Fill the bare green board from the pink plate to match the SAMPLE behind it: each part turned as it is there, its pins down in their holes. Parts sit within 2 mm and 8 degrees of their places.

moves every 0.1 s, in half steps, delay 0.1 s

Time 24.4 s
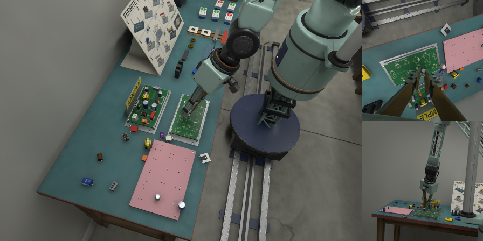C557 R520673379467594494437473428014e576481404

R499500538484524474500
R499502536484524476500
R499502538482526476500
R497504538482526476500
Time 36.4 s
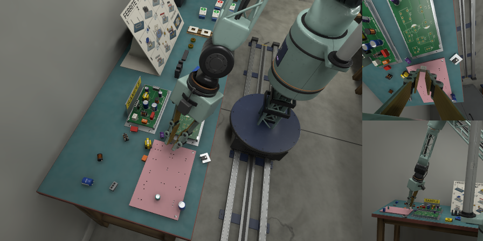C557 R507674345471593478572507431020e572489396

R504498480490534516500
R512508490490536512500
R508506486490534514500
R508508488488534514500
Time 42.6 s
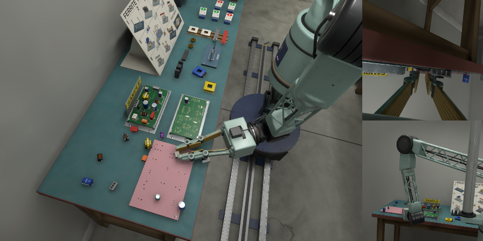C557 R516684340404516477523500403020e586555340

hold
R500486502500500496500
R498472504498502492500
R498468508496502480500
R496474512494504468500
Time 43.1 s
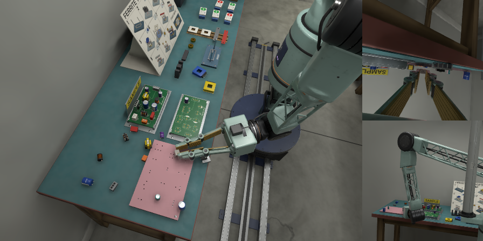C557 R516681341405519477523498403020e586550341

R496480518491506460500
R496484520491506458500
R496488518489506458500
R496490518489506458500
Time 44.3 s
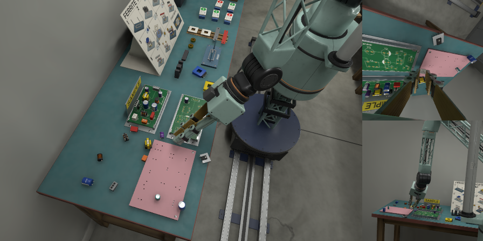C557 R513674352442579480493471405020e579493384

R490496522495506458500
R488498524497504458500
R490500524499504458500
R488502524503502458500
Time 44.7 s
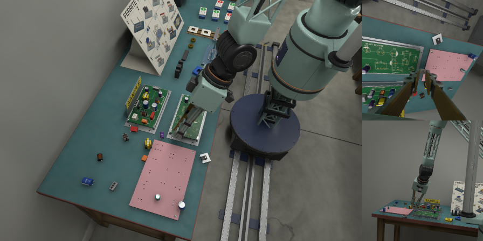C557 R512674357466592481482473405020e574486398

R488502522505502458500
R486502520509500460500
R486506518511500460500
R488510520513500464500
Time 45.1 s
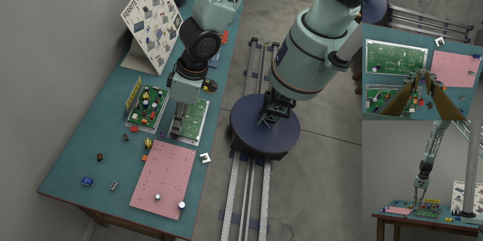C557 R510674362493599486474484405020e566487407

R490510516512498470500
R494512514510498478500
R496510508508498486500
R498510504506500492500
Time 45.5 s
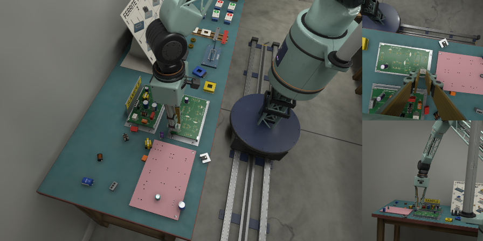C557 R508676365513599494473497404020e557496407

hold
R500504500
hold
hold
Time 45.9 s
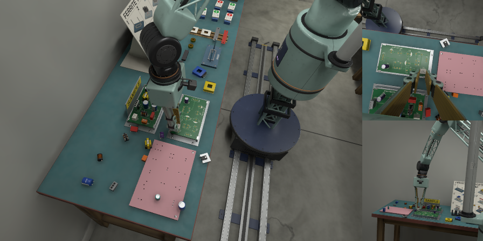C557 R508677366515599496473500404020e555499407

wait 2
R500504500
R500508500
R500510500
R500508500
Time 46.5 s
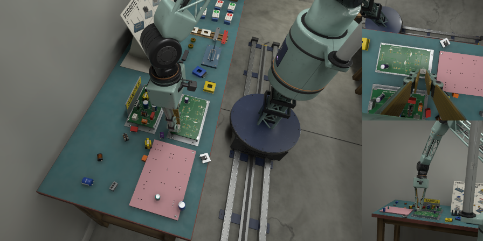C557 R508678366515599496473500404020e555499406

R500506500
R500506500
hold
hold
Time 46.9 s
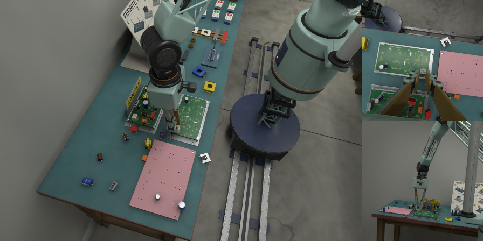C557 R508679366515599496473500404020e554500406

hold
R500502500
R500504500500500500510
R500504500500500500507
hold
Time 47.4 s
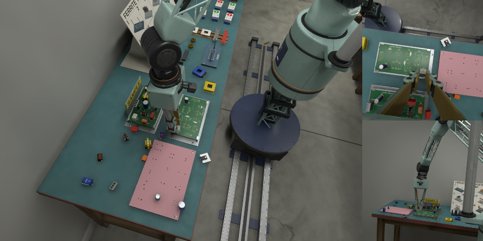C557 R508679366515599496473500404020e554500406

hold
hold
hold
hold
hold
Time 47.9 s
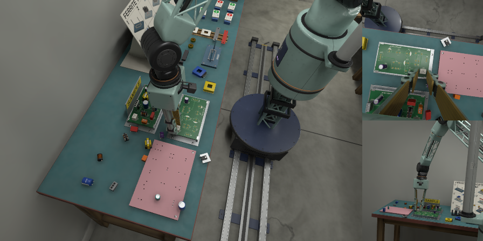C557 R508680366515599496473500404029e554501406

hold
hold
R500488500500500500533
R502474498
R512462490494496506500
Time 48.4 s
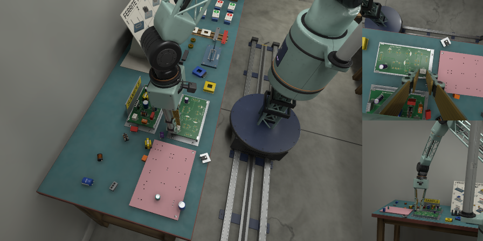C557 R508678366515599496473500404031e554500406

R526464478486490514500
R540476469482486522500
R545488463484484524500
R547500461488482526500
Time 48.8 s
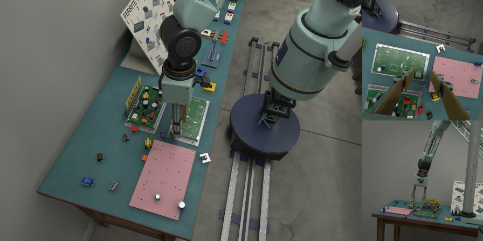C557 R514672361505599487481488403060e562491407

R547502459490482528500
R545504461494482530500
R543508463498480530500
R543508463500478528500
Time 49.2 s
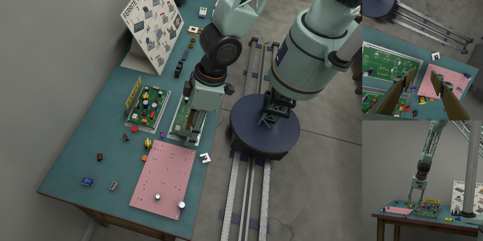C557 R523673353486597481497481402060e573485402

R541508463502480528500
R540510465506480528500
R538514467510480528500
R538514469512480526500
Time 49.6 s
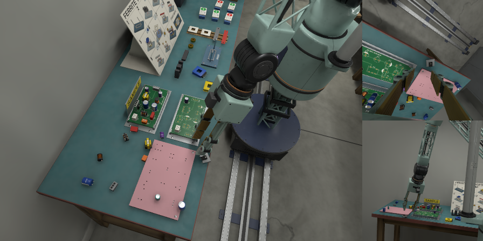C557 R531675345470593481515485402060e583484391

R536514471512480526500
R530514476510484522500
R522514482508488518500
R512510488506492510500
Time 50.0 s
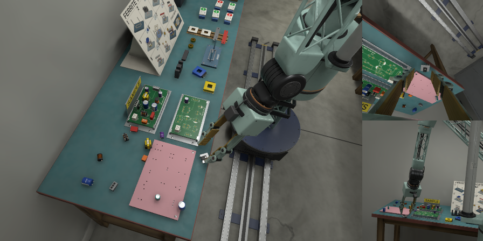C557 R538678340457589483529496404060e592488379

R508508492504494506500
hold
R502504498
hold
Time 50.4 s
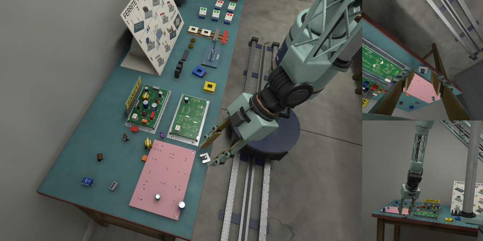C557 R539679338454587484533500406060e594490374

hold
hold
hold
R500512500
R500520500
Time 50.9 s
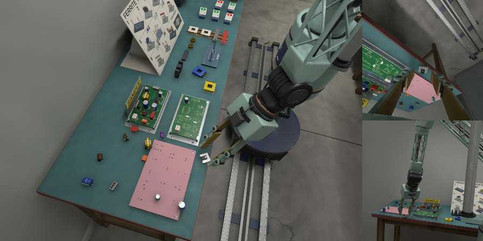C557 R539679339454587484533500405060e594490374

R500524500
R500516500
R500512500
R500510500
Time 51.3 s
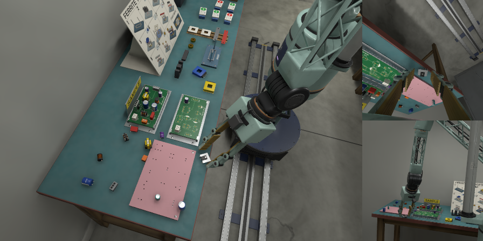C557 R539683339454587484533500405060e593494372

hold
hold
hold
R500500500500500500460
R500500500500500500460
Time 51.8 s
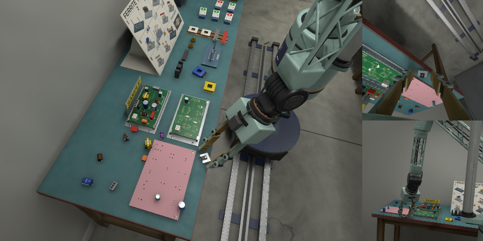C557 R539684339454587484533500405060e592495371

R500500500500500500460
R500500500500500500460
R500500500500500500460
R500500500500500500490
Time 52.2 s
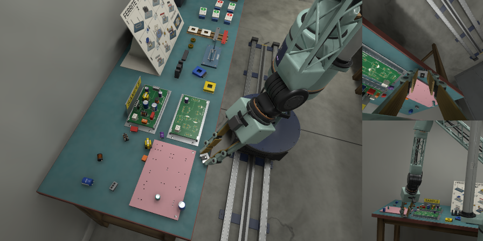C557 R539684339454587484533500405033e592495371

R500500500500500500490
R500500500500500500490
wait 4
R500484500
R498468502500498498500
R492452510500490494500
R484446520500480488500
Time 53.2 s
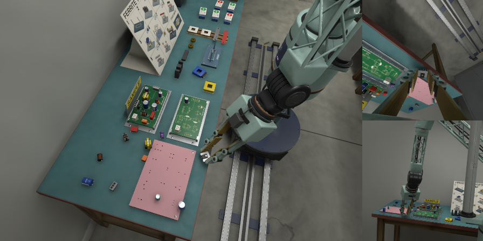C557 R539680339455588483534500406033e593492373

R480454528502470484500
R478466530506464482500
R476480528508464484500
R480484528512464488500
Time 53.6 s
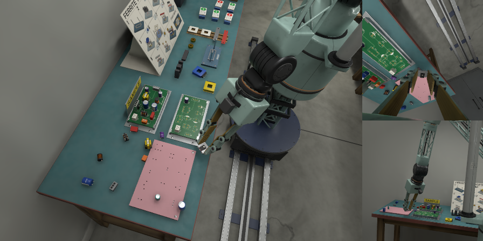C557 R535672344467592478553498415033e588482388

R480486524512466492500
R484490522514470494500
R484494520514470496500
R484494522516468498500
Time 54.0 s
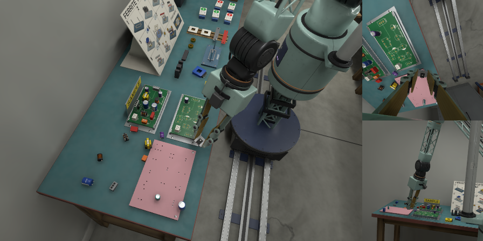C557 R532669349478595480571501430033e584480397

R484494520520466500500
R486494520522468502500
R484496520524468504500
R484494518524468504500
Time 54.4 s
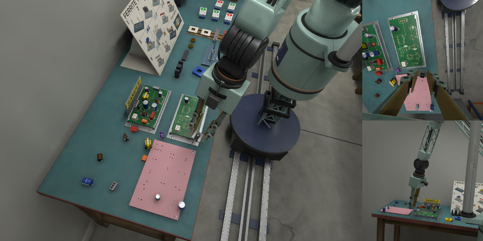C557 R529668353483598488586509449033e582479398

R486496514524468504500
R490496512524470506500
R490498512524470508500
R492496512526470508500
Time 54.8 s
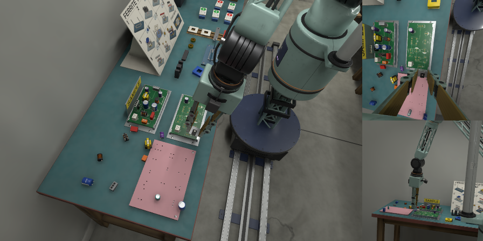C557 R526667356482598500594518472033e583481396

R492498512526472510500
R494498510526472510500
R494500510526472510500
R494500512528472510500
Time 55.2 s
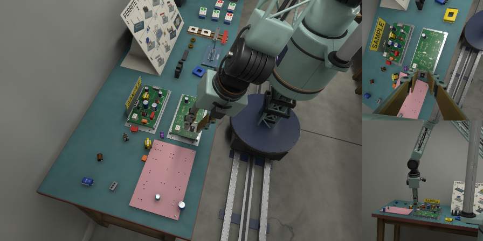C557 R525667359475596512597526496033e585482391

R494502512528472510500
R494502512528472512500
R496502512528472512500
R498502510528474512500
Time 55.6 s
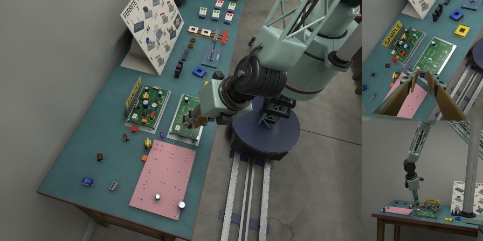C557 R523667362466591524593530521033e588486385

R498504512528474512500
R496504512528472512500
R496504514526472512500
R498504514526472512500
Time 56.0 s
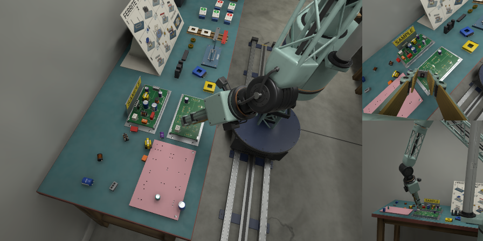C557 R522667364454583532584530544033e591490377

R498506514526472512500
R496506514528472512500
R496506514526474512500
R496508514526474512500
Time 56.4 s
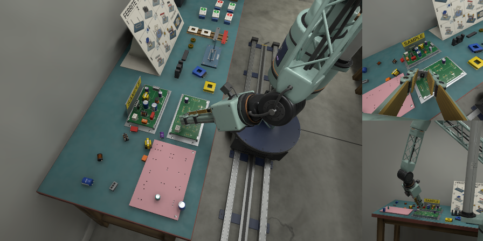C557 R521668367441572536571526565033e593495370

R496506516526472512500
R494508516526470510500
R494510518526470510500
R494508518524472510500
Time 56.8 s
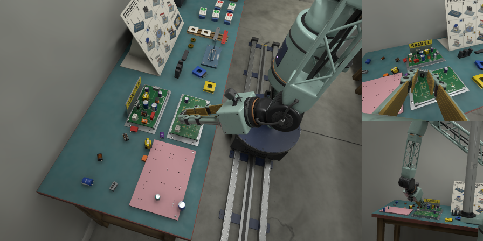C557 R520670370429562534555517582033e594502364

R494510518524470510500
R492514520524470510500
R494518518520472508500
R494522514516478506500
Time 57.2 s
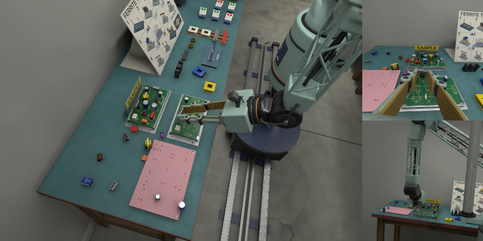C557 R518672374419552527535505594033e592509359

R496522510510486504500
R498520504
R500516504502500500500
hold
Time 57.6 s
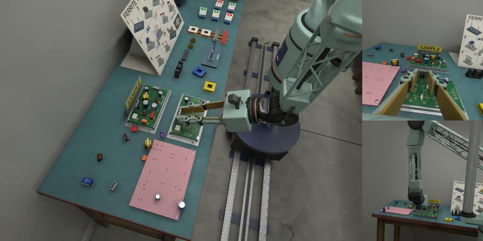C557 R518677375416548523527500596033e589517356

R500502500
hold
hold
hold
R500504500
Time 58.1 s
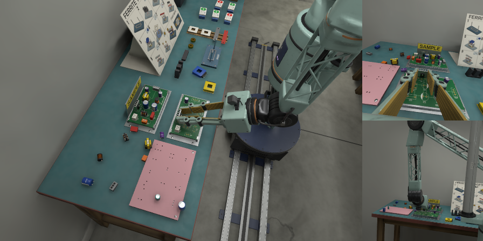C557 R518677376416549524527500596033e589518355

R500506500
R500508500
R500508500
R500508500
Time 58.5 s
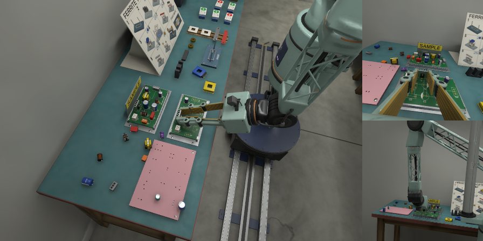C557 R518678376416549524527500596033e588519355

R500506500
hold
hold
hold
R500504500
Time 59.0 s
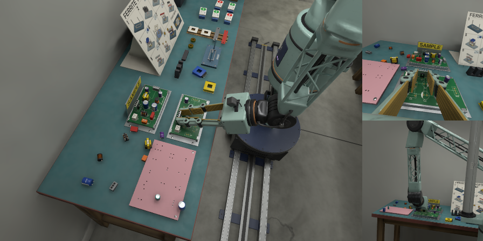C557 R518679375416549524527500596033e588520354

R500506500500500500510
R500504500500500500506
hold
hold
